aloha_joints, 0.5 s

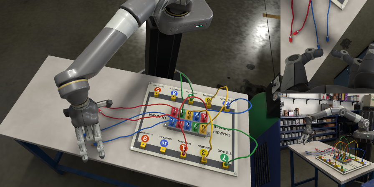R joints 36 60 -22 52 -1 82 -78, 591 -519 147, 5 0 -100, 100 0 5, 23, tips 0 -24 158, 30 125 157, 0 22 160, -30 124 157. Torso joints 810. Base. Camera 986 -406 919, -55 12 -83, 22 98 0
[0.621, 1.052, -0.384, 0.904, -0.013, 1.435, -1.368, 0.15, 0.000, -0.024, 0.158, 0.030, 0.125, 0.157, 0.000, 0.022, 0.160, -0.030, 0.124, 0.157, 0.810, 0.000, 0.000, 0.000]

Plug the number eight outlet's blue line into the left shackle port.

[0.623, 1.088, -0.370, 0.915, 0.013, 1.373, -1.348, 0.15, 0.000, -0.024, 0.158, 0.030, 0.125, 0.157, 0.000, 0.022, 0.160, -0.030, 0.125, 0.158, 0.810, 0.000, 0.000, 0.000]
